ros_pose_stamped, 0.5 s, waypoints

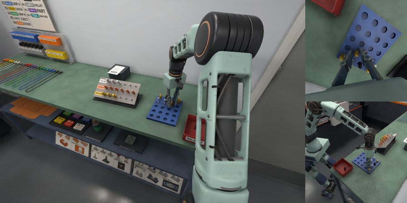R 568 -70 38, 0 1 -100, -28 96 1, 27. Base. Camera 4 123 561, 74 -11 -66, -15 -99 0
pose: {position: {x: 0.5684, y: -0.0698, z: 0.0381}, orientation: {x: 0.142, y: -0.990, z: -0.003, w: 0.000}}
gripper: {position: 0.0265}
base: {forward: 0.0000, left: 0.0000, turn_left: 0.000}

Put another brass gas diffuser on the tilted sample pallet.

pose: {position: {x: 0.5683, y: -0.0702, z: 0.0364}, orientation: {x: 0.142, y: -0.990, z: -0.003, w: -0.001}}
gripper: {position: 0.0000}
base: {forward: 0.0001, left: -0.0002, turn_left: 0.000}
